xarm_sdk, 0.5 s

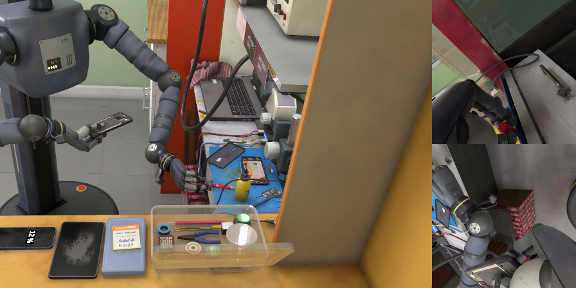R 394 -52 921, 7 99 16, 19 14 -97, 1, tips 15 37 124, 21 53 125, 4 53 126, -12 51 120, -27 49 109. L 700 117 777, 84 54 -4, -54 84 0, 4, tips 15 -36 125, 24 -55 126, 6 -55 126, -10 -40 66, -21 -39 60. Camera 1371 -853 1711, -47 69 -55, 78 61 10
right.set_servo_cartesian([394.2, -51.9, 920.7, -80.9, -9.9, -5.8])
right.set_gripper_position(12)
right.move_thumb(15.4, 36.6, 124.2)
right.move_index(21.4, 53.0, 125.3)
right.move_middle(3.9, 52.8, 125.6)
right.move_ring(-11.7, 51.1, 119.6)
right.move_little(-26.9, 49.0, 109.2)
left.set_servo_cartesian([699.9, 117.0, 776.8, -177.5, 88.0, -144.5])
left.set_gripper_position(34)
left.move_thumb(14.7, -36.2, 125.2)
left.move_index(24.1, -55.3, 126.5)
left.move_middle(6.1, -54.7, 126.0)
left.move_ring(-10.5, -40.1, 66.0)
left.move_little(-21.1, -38.8, 59.7)

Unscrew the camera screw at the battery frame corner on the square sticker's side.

right.set_servo_cartesian([394.1, -51.8, 921.0, -80.8, -9.9, -5.8])
right.set_gripper_position(0)
right.move_thumb(19.4, 66.4, 110.3)
right.move_index(19.5, 33.4, 115.6)
right.move_middle(4.8, 47.6, 122.8)
right.move_ring(-11.5, 48.9, 118.5)
right.move_little(-26.7, 48.8, 109.1)
left.set_servo_cartesian([699.9, 117.0, 776.8, -177.4, 88.0, -144.4])
left.set_gripper_position(0)
left.move_thumb(15.8, -47.3, 121.0)
left.move_index(22.3, -49.6, 123.5)
left.move_middle(6.2, -51.2, 123.1)
left.move_ring(-10.2, -40.1, 62.0)
left.move_little(-20.2, -38.8, 56.5)
